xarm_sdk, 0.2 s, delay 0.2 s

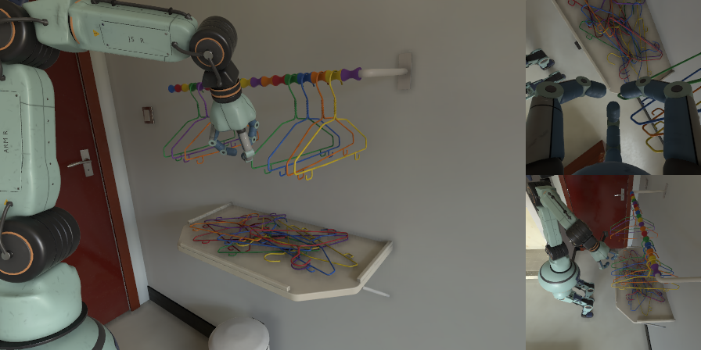R 340 -217 344, 41 22 -88, 51 -86 3, 21, tips 0 -19 133, 16 9 132, -16 9 133. Base. Camera -181 -710 490, 74 62 -27, 63 -78 -7
arm.set_servo_cartesian([339.7, -216.8, 343.7, 178.0, -27.8, 31.8])
arm.set_gripper_position(127)
arm.move_thumb(0.0, -18.6, 132.9)
arm.move_index(16.2, 9.1, 132.2)
arm.move_middle(-16.2, 9.3, 132.8)
base.move(0.0, 0.0, 0.0)

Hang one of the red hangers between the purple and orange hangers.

arm.set_servo_cartesian([353.5, -158.7, 251.5, 172.2, -23.0, 54.0])
arm.set_gripper_position(128)
arm.move_thumb(0.0, -19.0, 132.7)
arm.move_index(16.8, 9.9, 132.8)
arm.move_middle(-15.9, 8.9, 132.6)
base.move(0.0, 0.2, 0.0)
